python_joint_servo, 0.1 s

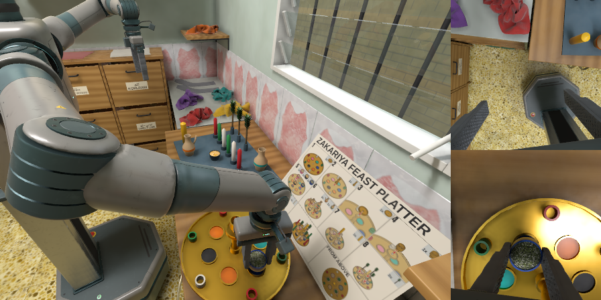R joints 95 84 -125 83 -85 61 -72, 442 -705 46, -1 0 -100, -94 35 1, 51. L joints 112 47 -96 136 -72 86 -93, 415 195 326, 0 0 -100, 0 -100 0, 128. Torso joints 814. Base. Camera 204 -938 633, 42 70 -57, 86 -51 0
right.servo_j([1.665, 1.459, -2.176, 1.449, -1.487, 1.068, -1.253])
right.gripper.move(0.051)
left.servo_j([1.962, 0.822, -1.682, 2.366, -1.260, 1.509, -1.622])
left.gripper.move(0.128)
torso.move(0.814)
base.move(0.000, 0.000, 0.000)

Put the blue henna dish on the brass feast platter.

right.servo_j([1.661, 1.459, -2.173, 1.449, -1.487, 1.068, -1.253])
right.gripper.move(0.041)
left.servo_j([1.964, 0.822, -1.681, 2.365, -1.257, 1.510, -1.623])
torso.move(0.813)
